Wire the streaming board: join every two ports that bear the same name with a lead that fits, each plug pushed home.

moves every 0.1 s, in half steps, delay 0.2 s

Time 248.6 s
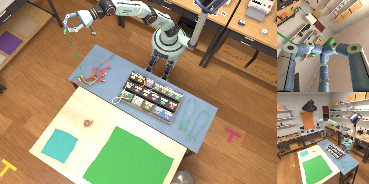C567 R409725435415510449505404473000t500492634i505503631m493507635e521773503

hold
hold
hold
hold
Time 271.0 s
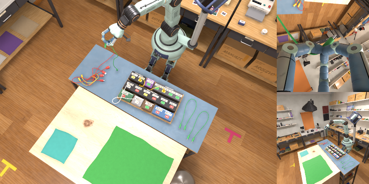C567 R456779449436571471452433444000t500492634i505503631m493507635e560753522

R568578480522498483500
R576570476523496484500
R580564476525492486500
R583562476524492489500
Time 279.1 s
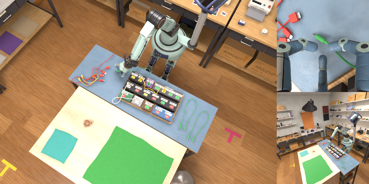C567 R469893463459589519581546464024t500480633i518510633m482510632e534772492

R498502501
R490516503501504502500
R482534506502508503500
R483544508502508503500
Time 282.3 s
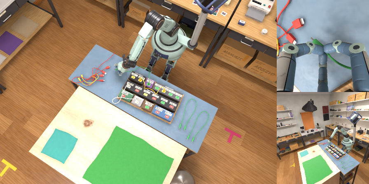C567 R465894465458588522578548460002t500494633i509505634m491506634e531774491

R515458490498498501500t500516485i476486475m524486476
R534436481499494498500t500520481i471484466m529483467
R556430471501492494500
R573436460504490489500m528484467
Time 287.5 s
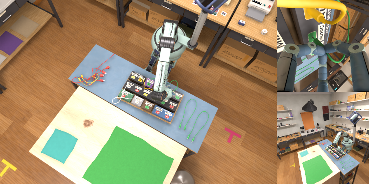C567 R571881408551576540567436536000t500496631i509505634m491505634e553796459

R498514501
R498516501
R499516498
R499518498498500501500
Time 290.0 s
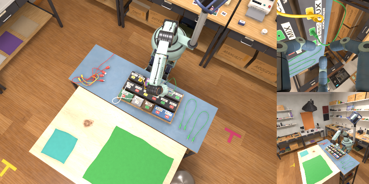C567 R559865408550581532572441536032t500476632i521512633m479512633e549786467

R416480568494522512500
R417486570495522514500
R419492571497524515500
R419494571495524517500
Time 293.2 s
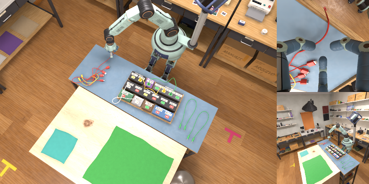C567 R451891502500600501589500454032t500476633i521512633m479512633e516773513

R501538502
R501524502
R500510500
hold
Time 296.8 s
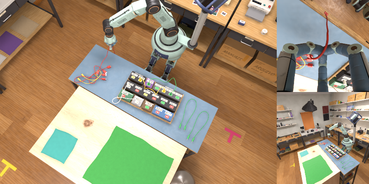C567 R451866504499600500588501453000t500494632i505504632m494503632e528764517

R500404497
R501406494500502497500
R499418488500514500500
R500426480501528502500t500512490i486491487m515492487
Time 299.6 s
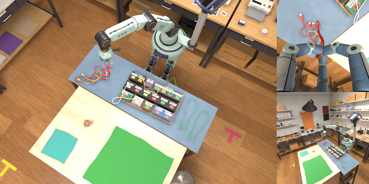C567 R452822444500600500469500405000t500494633i505504632m494503633e519779494

hold
hold
hold
hold
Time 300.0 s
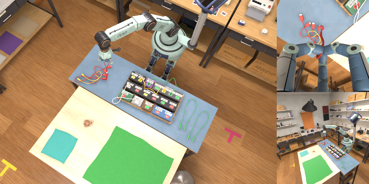C567 R452822444500600500469500405000t500494633i505504632m494503633e519780494

hold
hold
hold
hold
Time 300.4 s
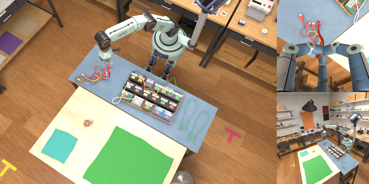C567 R452822444500600500469500405000t500494633i505504632m494503633e519780494

hold
hold
hold
hold
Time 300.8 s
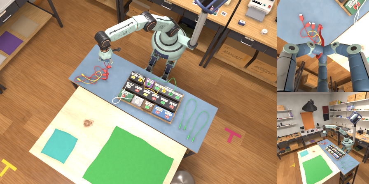C567 R452822444500600500469500405000t500494633i505504632m494503633e519780494

hold
hold
hold
hold
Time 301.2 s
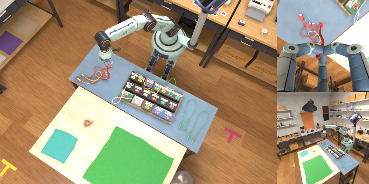C567 R452822444500600500469500405000t500494633i505504632m494503633e519780494

hold
hold
hold
hold
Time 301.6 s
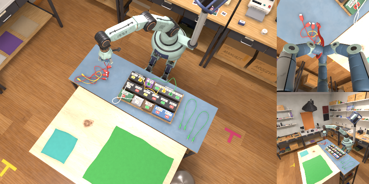C567 R452822444500600500469500405000t500494633i505504632m494503633e519780494

hold
hold
hold
hold
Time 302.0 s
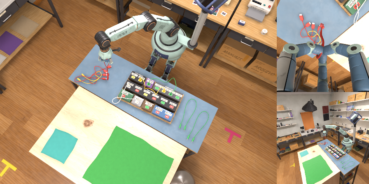C567 R452822444500600500469500405000t500494633i505504632m494503633e519780494

hold
hold
hold
hold
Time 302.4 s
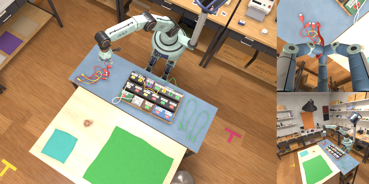C567 R452822444500600500469500405000t500494633i505504632m494503633e519780494

hold
hold
hold
hold
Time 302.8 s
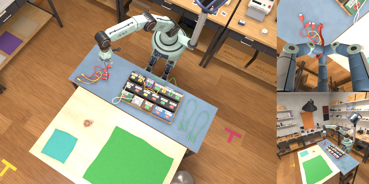C567 R452822444500600500469500405000t500494633i505504632m494503633e519780494

hold
hold
hold
hold
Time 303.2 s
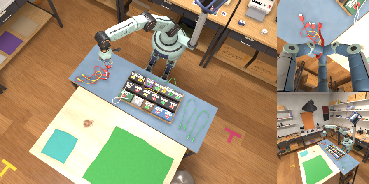C567 R452822444500600500469500405000t500494633i505504632m494503633e519780494

hold
hold
hold
hold
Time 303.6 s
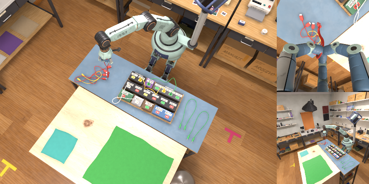C567 R452822444500600500469500405000t500494633i505504632m494503633e519780494

hold
hold
hold
hold
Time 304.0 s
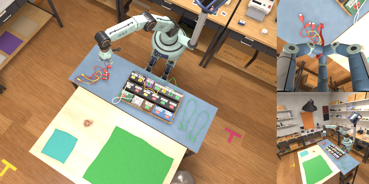C567 R452822444500600500469500405000t500494633i505504632m494503633e519780494

hold
hold
hold
hold
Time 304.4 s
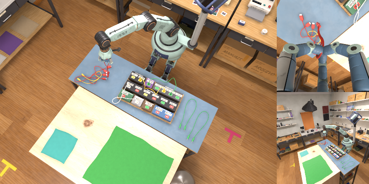C567 R452822444500600500469500405000t500494633i505504632m494503633e519780494

hold
hold
hold
hold
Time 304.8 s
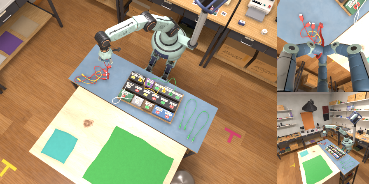C567 R452822444500600500469500405000t500494633i505504632m494503633e519780494

hold
hold
hold
hold
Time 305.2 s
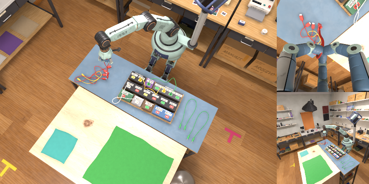C567 R452822444500600500469500405000t500494633i505504632m494503633e519780494

hold
hold
hold
hold
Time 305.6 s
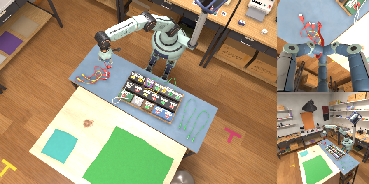C567 R452822444500600500469500405000t500494633i505504632m494503633e519780494

hold
hold
hold
hold
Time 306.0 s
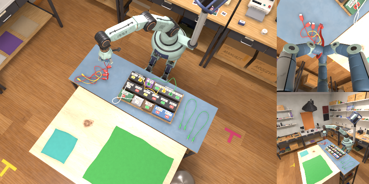C567 R452822444500600500469500405000t500494633i505504632m494503633e519780494

hold
hold
hold
hold
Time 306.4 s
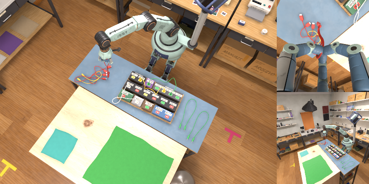C567 R452822444500600500469500405000t500494633i505504632m494503633e519780494

hold
hold
hold
hold
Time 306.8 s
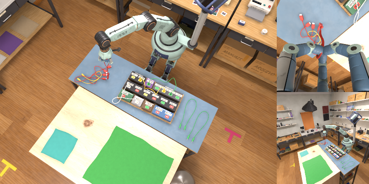C567 R452822444500600500469500405000t500494633i505504632m494503633e519780494

hold
hold
hold
hold
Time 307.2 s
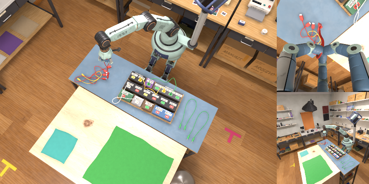C567 R452822444500600500469500405000t500494633i505504632m494503633e519780494

hold
hold
hold
hold
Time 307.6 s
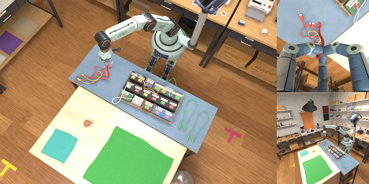C567 R452822444500600500469500405000t500494633i505504632m494503633e519780494

hold
hold
hold
hold
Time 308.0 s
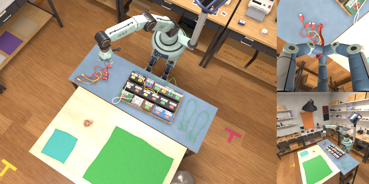C567 R452822444500600500469500405000t500494633i505504632m494503633e519780494

hold
hold
hold
hold
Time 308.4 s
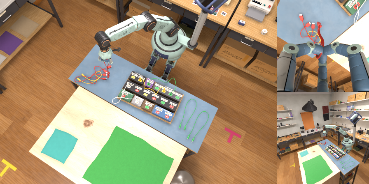C567 R452822444500600500469500405000t500494633i505504632m494503633e519780494

hold
hold
hold
hold
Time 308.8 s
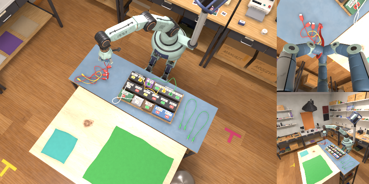C567 R452822444500600500469500405000t500494633i505504632m494503633e519780494

hold
hold
hold
hold
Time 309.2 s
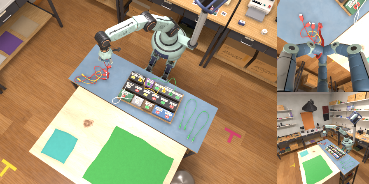C567 R452822444500600500469500405000t500494633i505504632m494503633e519780494

hold
hold
hold
hold
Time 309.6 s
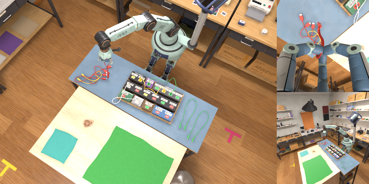C567 R452822444500600500469500405000t500494633i505504632m494503633e519780494

hold
hold
hold
hold
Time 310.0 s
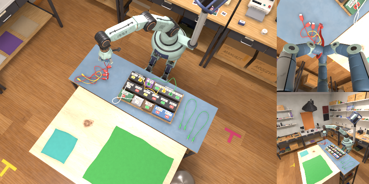C567 R452822444500600500469500405000t500494633i505504632m494503633e519780494

hold
hold
R509504485
R521510471
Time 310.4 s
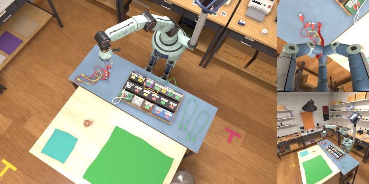C567 R452822444500600500469500405000t500494633i505504632m494503633e519780494

R527520466
R526530472
R523540484
R523546500
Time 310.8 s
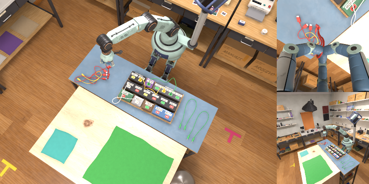C567 R455824439500600500469500405000t500494633i505504632m494503633e521779492

R532546518
R544544537
R555540551
R560540560
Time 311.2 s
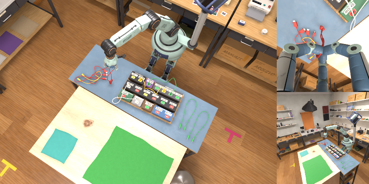C567 R461834438500600500469500405000t500494633i505504632m494503633e527774494

R554546559
R544554557
R530564558
R517568560
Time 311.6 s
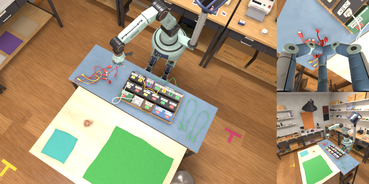C567 R473843450500600500469500405000t500494633i505504632m494503633e538764504

R508574565
R503578572
R497582574
R491586576
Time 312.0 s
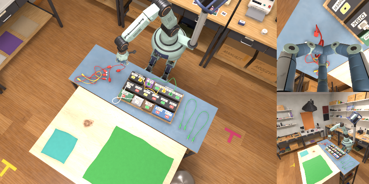C567 R477859463500600500469500405000t500494633i505504632m494503633e542761508

R486586572
R483586569
R484584564
R485576552
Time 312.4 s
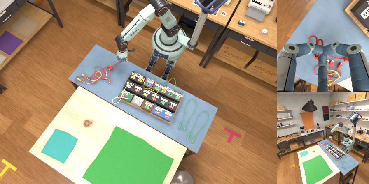C567 R476877479500600500469500405000t500494633i505504632m494503633e537762510

R490566536
R493554521t500511492i487491488m515492488
R497532510t500502499i496496498m506497498
Rt500480511i516508510m485509510
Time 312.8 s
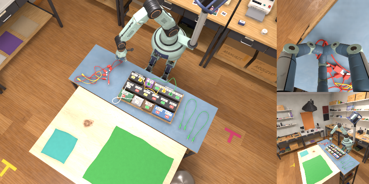C567 R472894490500600500469500405000t500494633i505504632m494503633e527767509

Rt500465513i532517514m469519513
Rt500465510i535520512m466521512
R500500500t500479503i529516505m470518505
Rt500493500i511506501m489507501
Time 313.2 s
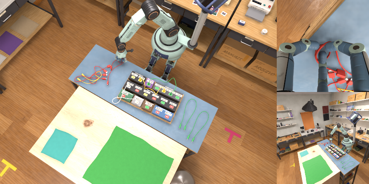C567 R472898492500600500469500405027t500476643i517510641m482510641e524769508

Ri501501500m499500500
Rt500499500m504498500
Ri497499500m503498500
R500498500
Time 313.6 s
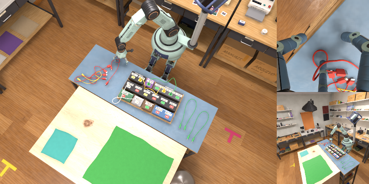C567 R472898492500600500469500405078t500456646i542524647m458524647e524769508

R502486506i499499500
R504468515
R504446515
R503428510
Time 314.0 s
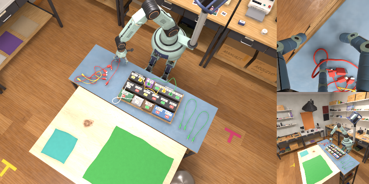C567 R472895493500600500469500405074t500455647i539523647m461523647e525768509

R501420504
R498426501
R500454500
hold
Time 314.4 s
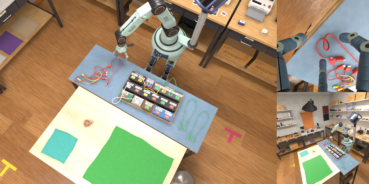C567 R473880494499600500469500405074t500455647i539522647m461523647e534762513

hold
hold
R480478490495502497500t500505496i495497494m505497494
R455460482489504493500t500510492i489494487m511494487
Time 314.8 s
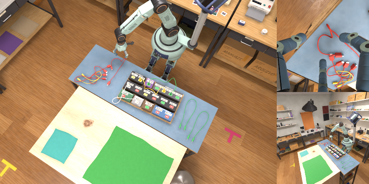C567 R473876494500600500469500405074t500455647i539522647m461523647e538760514

R428474470486504485500t500512487i489494487m511494487
R410498459483504478500t500512490i491495492m509494492
R401520455479502473500i491495497m509495497
R403532454476498473500i494496499m508495499
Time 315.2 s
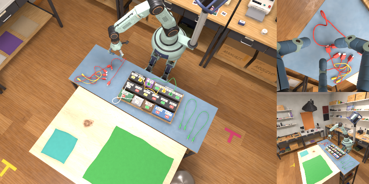C567 R465871491505600494467496406052t500465638i529517636m471517636e531763514

R410542456474494477500t500502499i495497499m505497499
R413550457473492478500t500505500i496497500m504498500
R420562456472490481500t500506500
R430572459472488484500t500502499i499500499m502499499
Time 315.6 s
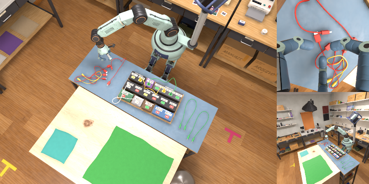C567 R442877479527593477467486407033t500473632i520512632m480511633e506782511

R455568469477490487500t500505497i494497496m506496496
R481556482485492494500t500500499i498499499m502499499
R495532491493496498500t500504499i493496497m506496497
Rt500501502i502501502m498501502
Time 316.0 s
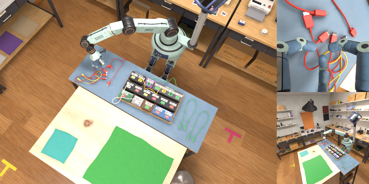C567 R430890471540585465473475407022t500479631i516509631m485509631e487811511

Rt500503500i497498499m502499499
Rt500500501i504502502m496502502
R502504496t500495501i507504502m493504502
R521520481504506505500
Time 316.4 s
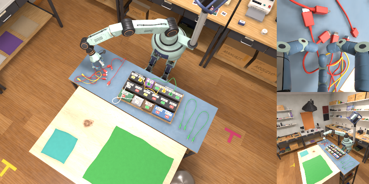C567 R430893470541584464474473407018t500481632i514508631m486508631e485816511

R539536469509510511500
R535536473509508511500
R517530486506506508500
R505522496
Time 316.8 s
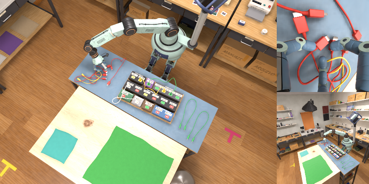C567 R435898466535587465471475408032t500476633i521512633m479512633e489810508

R498514501
R495512507
R488508514500500500500t500498501
R484506518t500497502
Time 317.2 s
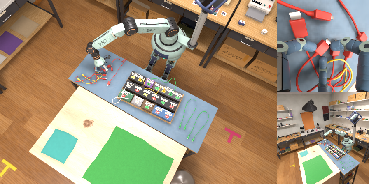C567 R436902465533588467470476408031t500478631i521512633m479512633e490808506

R482504519t500497502
Rt500497502
R495504507m498499500
Rt500497501
